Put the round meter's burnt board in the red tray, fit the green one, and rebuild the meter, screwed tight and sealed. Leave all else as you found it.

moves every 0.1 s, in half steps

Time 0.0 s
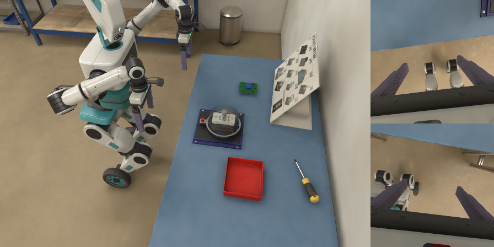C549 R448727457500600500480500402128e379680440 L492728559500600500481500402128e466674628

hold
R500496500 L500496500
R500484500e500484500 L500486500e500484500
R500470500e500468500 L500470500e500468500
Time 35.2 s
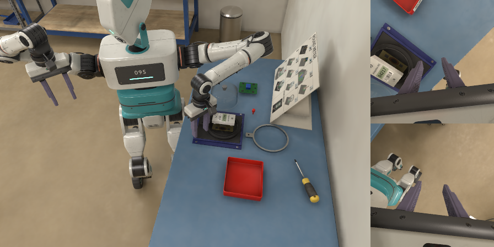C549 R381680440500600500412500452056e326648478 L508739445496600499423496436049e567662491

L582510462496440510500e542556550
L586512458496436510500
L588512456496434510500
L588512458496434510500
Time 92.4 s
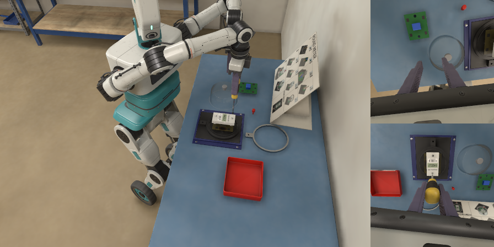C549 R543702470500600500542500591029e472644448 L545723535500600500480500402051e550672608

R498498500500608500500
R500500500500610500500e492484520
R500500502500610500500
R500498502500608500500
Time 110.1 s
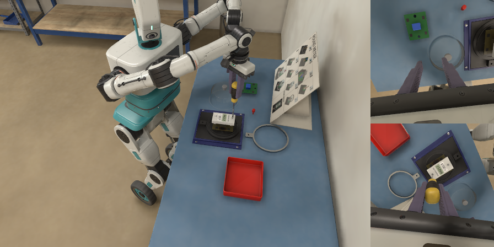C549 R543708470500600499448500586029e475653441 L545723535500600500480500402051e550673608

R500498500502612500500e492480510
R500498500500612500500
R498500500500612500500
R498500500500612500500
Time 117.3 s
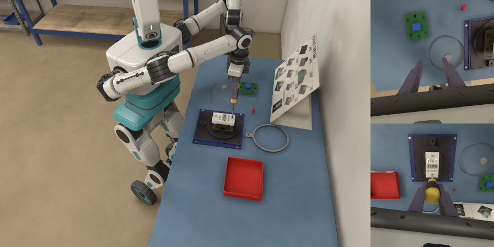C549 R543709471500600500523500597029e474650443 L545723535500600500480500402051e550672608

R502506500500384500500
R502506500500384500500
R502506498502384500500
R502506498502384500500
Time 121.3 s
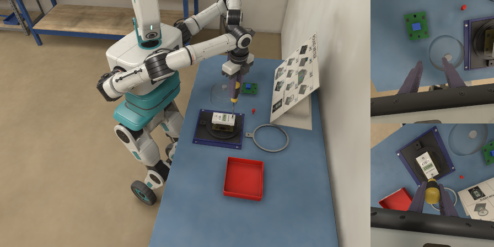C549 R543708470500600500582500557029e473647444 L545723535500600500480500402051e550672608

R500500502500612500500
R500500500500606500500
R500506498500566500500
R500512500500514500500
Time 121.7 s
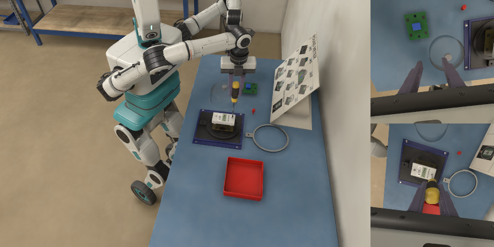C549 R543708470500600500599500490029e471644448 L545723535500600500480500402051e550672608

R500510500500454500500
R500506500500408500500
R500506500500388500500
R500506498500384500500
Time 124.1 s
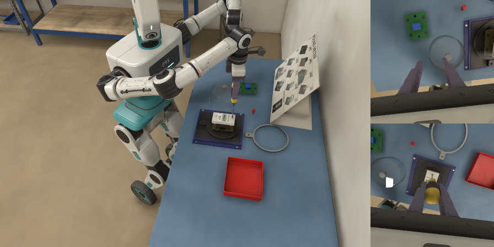C549 R543709471500600500496500400029e479663437 L545723535500600500480500402051e550672608

R502506500500494500500
hold
R500504500500500500500
R500498500502508500500
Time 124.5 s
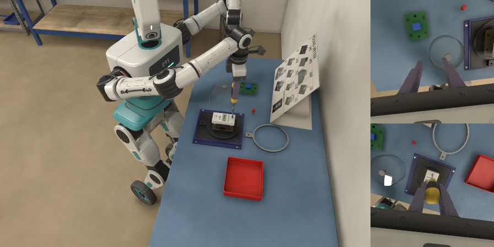C549 R543709471500600500498500400029e479663438 L545723535500600500480500402051e550672608

R502492500502520500500
R502490500500556500500
R500494500500594500500e494482504
R500500500500610500500
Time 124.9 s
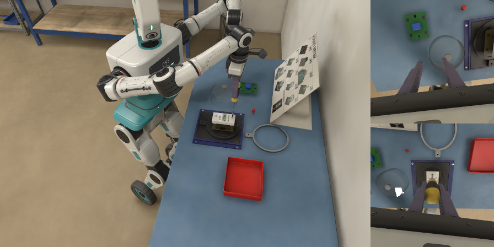C549 R543707471500600500457500410029e479660439 L545723535500600500480500402051e550672608

R500500498500612500500
R500500500502612500500
R500498500502612500500
R500498500500612500500
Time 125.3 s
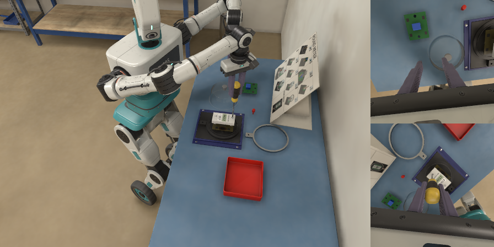C549 R543707470500600500404500473029e478658439 L545723535500600500480500402051e550672608

R500500500500612500500
R500500500500612500500
R500500500500612500500e492480508
R500500500500614500500
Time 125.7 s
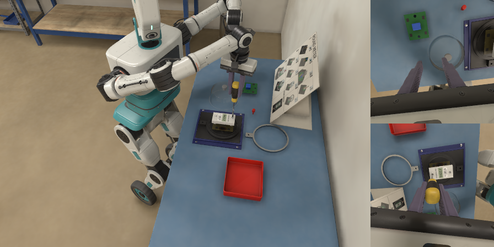C549 R543708470500600500417500555029e476655440 L545723535500600500480500402051e550672608

R500498500500614500500
R500500498500612500500
R500500498500612500500
R500498500500612498500
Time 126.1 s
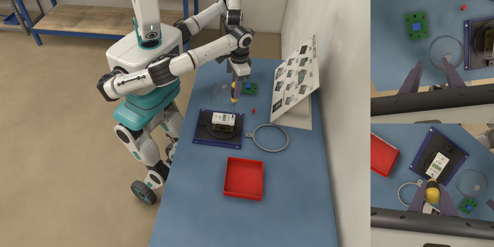C549 R544708470500600500489500599029e475652442 L545723535500600500480500402051e550672608

R498500502500612500500
R498500500500612500500e492480514
R500500500500612500500
R500498500500612500500
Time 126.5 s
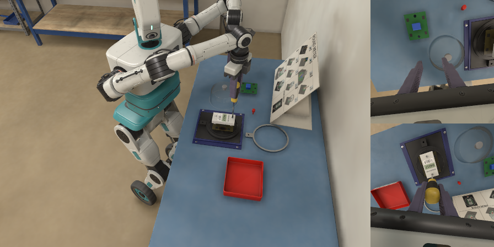C549 R543708470500600500568500574029e473648444 L545723535500600500480500402051e550673608

R500498500500612500500
R500500500500612500500
R500502502500604500500
R498506500500566500500
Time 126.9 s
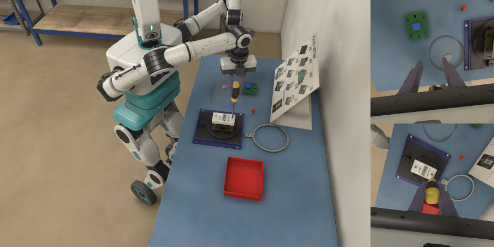C549 R543708471500600500600500499029e472645447 L545723535500600500480500402051e550672608

R500512500500514500500
R500508500500454500500
R500506500500408500500e506510490
R502506498500388500500
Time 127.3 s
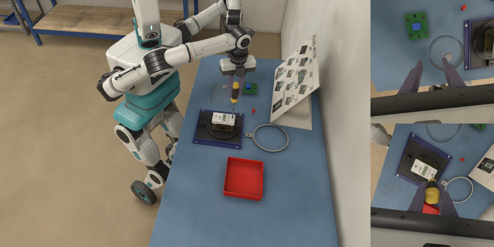C549 R543709471500600500597500524029e472646446 L545723535500600500480500402051e550672608

R502506498500384500500
R502506498500384500500
R502506498500384500500
R502506498500384500500
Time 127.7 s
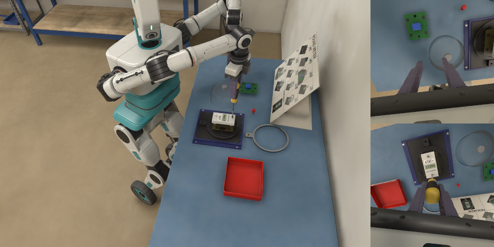C549 R543709471500600500544500590029e474650443 L545723535500600500480500402051e550672608

R502506498500384500500
R502506498500384500500
R502506498500384498500
R502506498500384498500e504512488
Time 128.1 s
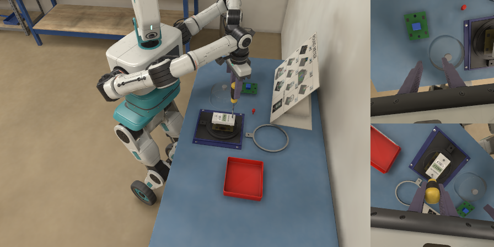C549 R543709471500600500459500591029e476654440 L545723535500600500480500402051e550672608

R502506500500384500500
R504506500500384500500
R502506500500382500500
R502506500500382500500
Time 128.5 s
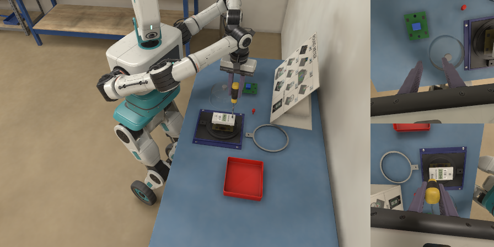C549 R543709471500600499404500527029e477657439 L545723535500600500480500402051e550672608

R502506500500384500500
R502506500502384500500
R502506500502384500500
R500506500500384500500e502510494
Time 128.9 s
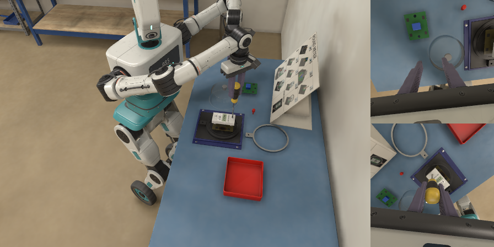C549 R543709471500600500417500444029e478660438 L545723535500600500480500402051e550672608

R500506500500384500500
R500506500500384500500
R500506500500390500500
R500506500500432500500
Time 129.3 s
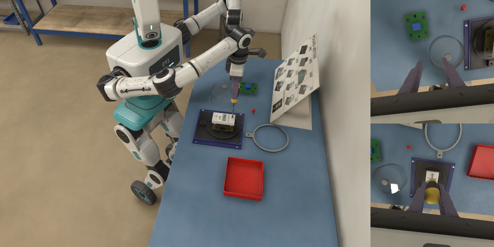C549 R543709471500600500488500401029e479662437 L545723535500600500480500402051e550672608

R502506500500476500500
hold
hold
R500504500500502500500
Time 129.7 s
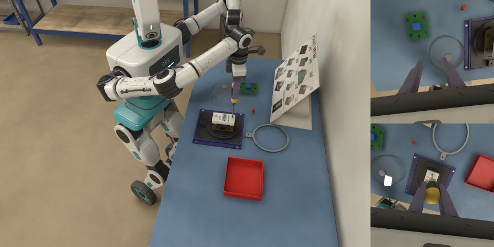C549 R543709471500600500498500400029e479662438 L545723535500600500480500402051e550672608

R500500500502508500500 L500502496500500500523
R500494500502508500500 L496508476
R498484498500508500500 L490514450
R488474492500506500500 L486520428e524470434
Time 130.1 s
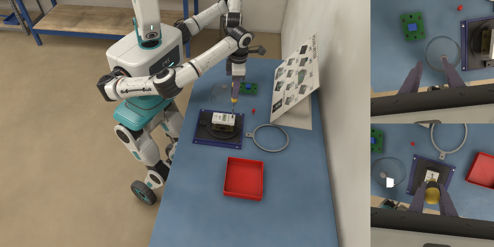C549 R543707471500600500492500400029e479662438 L544725529500600500480500402051e552670603

R472468482500508500500e474470480 L484524412e524466418
R444474466500514500500e450464452 L484526406e522474408
R422484454500518500500e432474428 L484526406e518482406
R412490448502520502500e420472426 L482526404
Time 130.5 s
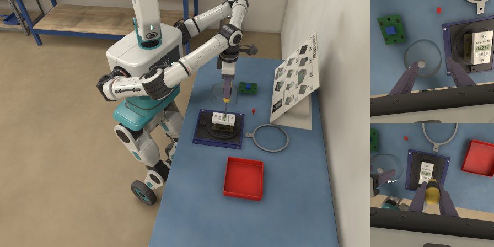C549 R532702464501600499483500402029e469655428 L541730510500600501480501402074e557664582

R410492446502522502500e416476434 L482526404
R410492448500522502500e418490438 L484526406
R410492446500522502500e420498444 L484526406
R410490446500522502500e416502448 L484528406498498500500
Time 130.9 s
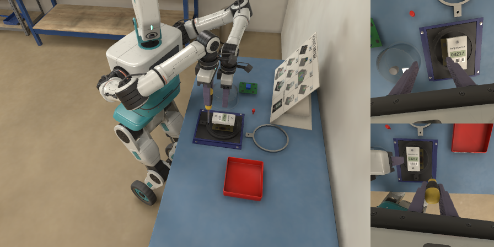C549 R512700452501600500466500406029e450652414 L537736489500600501480501402074e557663560

R410490446500522502500e416506454 L484528410
R410490448500522502500e414508460 L488524430
R410490448500522502500e412512466 L492522452
R410490446500522502500e404508476 L498512476
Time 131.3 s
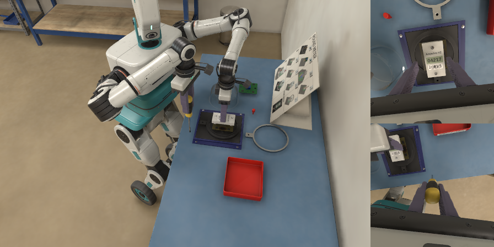C549 R492698441501600500451500413029e430654405 L534742473500600501481501402074e555666544

R410490446500522502500e400506484 L500504494
R412490448500522502500e406516488 L500500500
R416492450500520502500e418528488
R432494458500516502500e436526492
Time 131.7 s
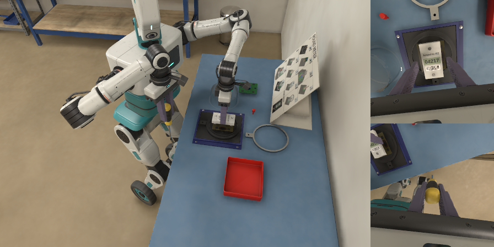C549 R473696429501600500437501422029e409658401 L534743472500600501481500402074e555666544

R450494470500512502500
R474496484
R492498494
hold
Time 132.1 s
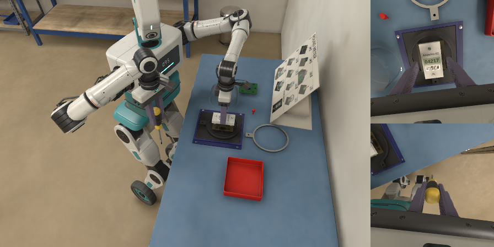C549 R466696425500600500433500426029e403661401 L534742472500600500481500402074e555666544

hold
R500500500500502500500 L500510500
L500522502498502500500
L500526502
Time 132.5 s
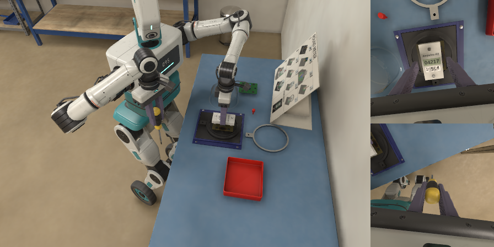C549 R466696425500600500433500426029e403661401 L534745472500600500480500402074e555667544

L500522502
L500514500
hold
hold
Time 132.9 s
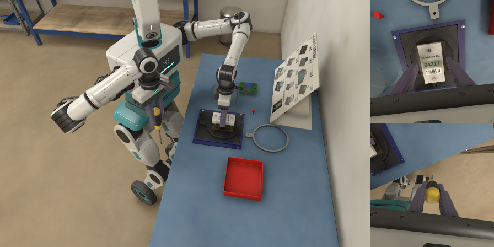C549 R466696425500600500433500426029e403661401 L534748472500600500480500402074e556669544

L500498500500500500460
L500498500500500500460
L500500500500500500460
L500500500500500500460
L500500500500500500460
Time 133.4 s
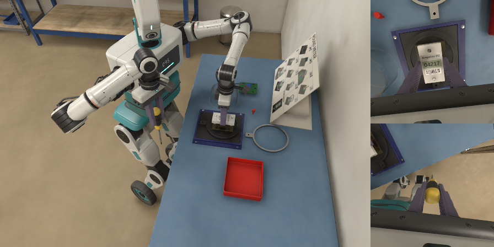C549 R466696425500600500433500426029e403661401 L534748472500600500480500402053e556669544

L500500500500500500490
L500500500500500500490
L500500500500500500490
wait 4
L500494502
L500488502
hold
L500496500
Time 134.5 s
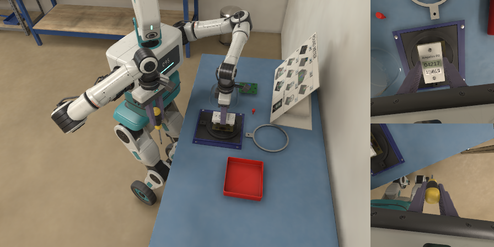C549 R466696425500600500433500426029e403661401 L534746473500600500480499402053e556668544

hold
hold
L502474504
L504450514
L510454546
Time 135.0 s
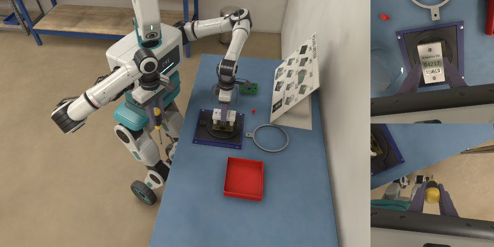C549 R466696425500600500433500426029e403661401 L534741474500600499480499402053e556666546

L516474578
L522484596502500500500
L524490604e508496602
L524492608
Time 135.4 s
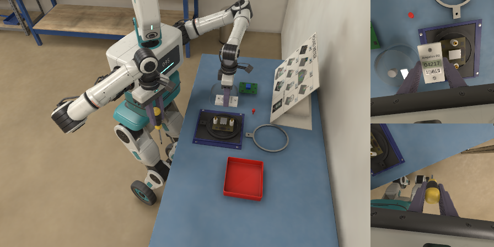C549 R466696425500600501433500426029e403661401 L539736493500600499480499402053e558664566

L524492610
L524494610
L524498610
L524502608
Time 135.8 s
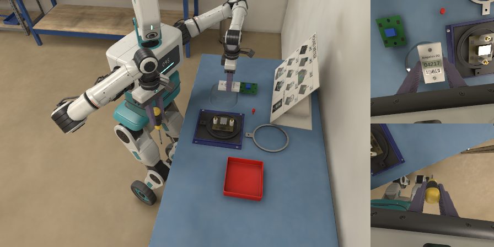C549 R466696425500600501433500426029e403661401 L544735517500600499480499402053e556670592

L524506608e462536608
L524514608
L524524606
L524538602
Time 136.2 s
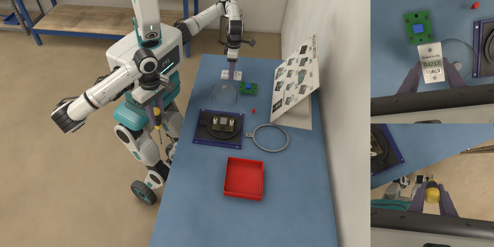C549 R466696425500600501433500426029e403661401 L549738541500600499480499402053e546681616

L522552596
L520564590
L518570582
L516568572
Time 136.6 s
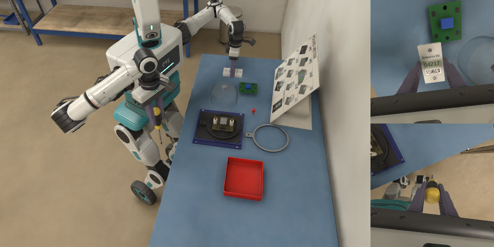C549 R466696425500600500433500426029e403661401 L554751560500600499480499402053e531695632

L514564558
L508552534
L502536514e486512506
L502518502
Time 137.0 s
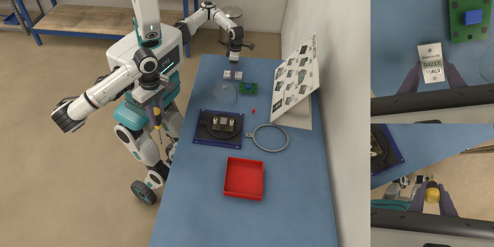C549 R466696425500600500433500426029e403661401 L556763569500600500480500402053e523699636

L500506500
hold
hold
L500500500500500500520
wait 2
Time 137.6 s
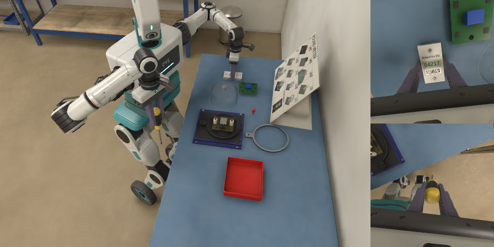C549 R466696425500600500433500426029e403661401 L556764569500600500480500402053e523700636

hold
hold
hold
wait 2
L500476500
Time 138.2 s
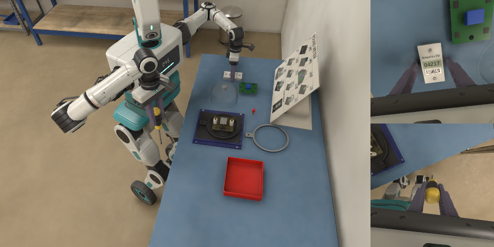C549 R466696425500600500433500426029e403661401 L556764569500600500480500402073e523700636

L498450496500500500467
L494438482
L490436466
L482436444
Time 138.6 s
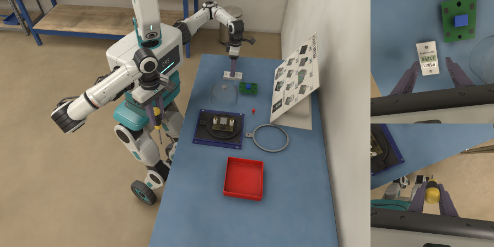C549 R466696425500600500433500426029e403661401 L555751565500600500480500402059e528697634

L476440426
L472448414
L470456410
L470466406e562434420
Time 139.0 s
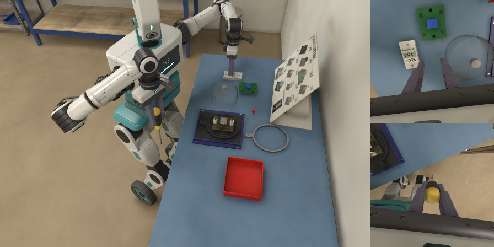C549 R466696425500600500433500426029e403661401 L549739547501600501480501402040e543685620

L470478402e554432412
L468488400e548440406
L468496398e542452398
L468502398e532456392
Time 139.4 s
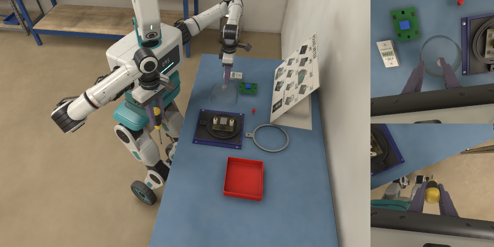C549 R466696425500600500433500426029e403661401 L541736525500600501480501402040e554671598

L468502398
L468504398
L468508398
L470514400e502486394
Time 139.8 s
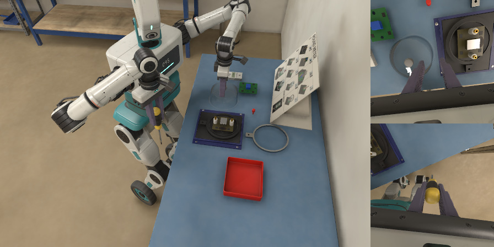C549 R466696425500600500433500426029e403661401 L534737503500600501480501402040e558664573

L470518400e494490396
L470520400e488498398
L472522404
L478524424
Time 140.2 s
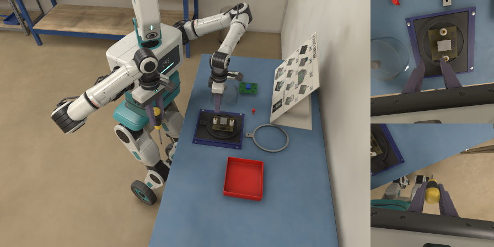C549 R466696425500600500433500426029e403661401 L527741482500600501480501402040e556663549

L486522446
L496514472
hold
hold
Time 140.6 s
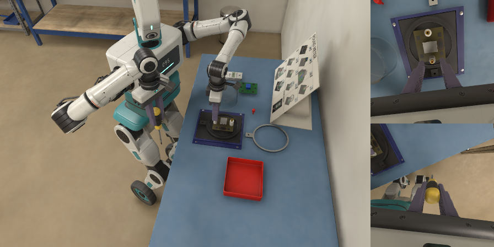C549 R466696425500600500433500426029e403661401 L525744474500600501480501402040e554665542

hold
L500500498
hold
L500504500
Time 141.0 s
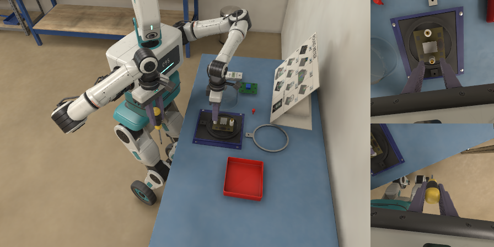C549 R466696425500600500433500426029e403661401 L525744474500600500480500402040e554665542

L500520500
L500536500
L498542500
L498536500
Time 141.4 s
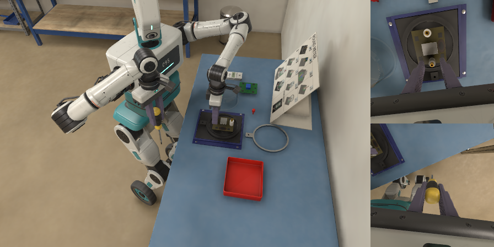C549 R466696425500600500433500426029e403661401 L525750474500600500480500402040e555668541

L500520500
L502506500
hold
L500500500500500500460
